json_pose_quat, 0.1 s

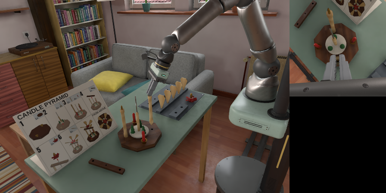R 411 474 223, 28 36 -89, 79 -62 0, 6. Base. Camera -86 1103 642, 56 -67 -48, -79 -61 -7
{"arm": {"position": [0.411, 0.474, 0.223], "rotation": [0.100, -0.874, -0.426, -0.211], "gripper": 0.006}, "base": [0.000, 0.000, 0.000]}

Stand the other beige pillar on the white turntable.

{"arm": {"position": [0.407, 0.479, 0.211], "rotation": [0.102, -0.872, -0.430, -0.211], "gripper": 0.000}}
